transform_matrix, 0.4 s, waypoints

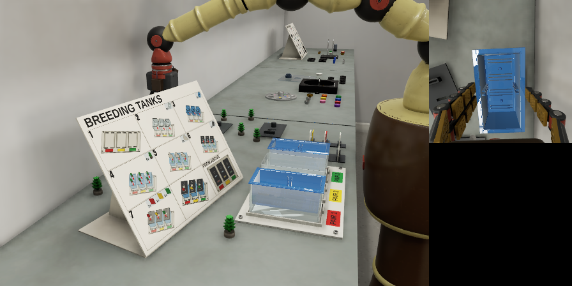R 843 119 82, 0 1 -100, 100 -2 0, 89. Base. Camera 299 1265 479, 29 -89 -34, -95 -31 -1
matrix: 0.019 1.000 -0.003 0.843 1.000 -0.019 0.005 0.119 0.005 -0.003 -1.000 0.082; gripper: 0.089
base: 0.000 0.000 0.000

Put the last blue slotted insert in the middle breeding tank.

matrix: 0.461 0.887 -0.006 0.725 0.888 -0.461 0.007 0.122 0.003 -0.009 -1.000 0.136; gripper: 0.084
